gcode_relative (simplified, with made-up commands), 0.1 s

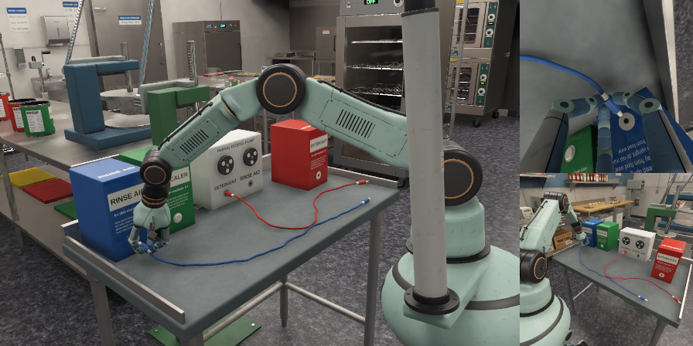R 594 340 40, 32 2 -95, 85 43 30, 10, tips 0 -12 144, 15 9 147, -9 0 142. Base. Camera -312 860 576, 65 -69 -32, -73 -68 -3

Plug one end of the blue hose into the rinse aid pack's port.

G91 G1 X4.2 Y0.5 Z0.7 A0.0 B0.0 C0.0 S0.4
